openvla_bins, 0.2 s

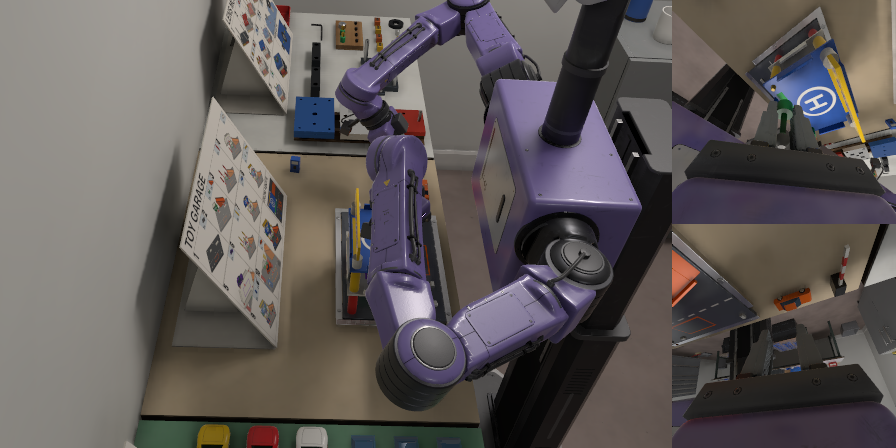R 161 -138 1535, 56 67 48, 21 -68 70, 34. L 116 23 1216, 12 57 82, -71 -53 47, 21. Base. Camera 1058, 6 -72 -69

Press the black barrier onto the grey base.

141 115 149 128 119 108 94 134 139 130 128 128 128 1 128 128 128
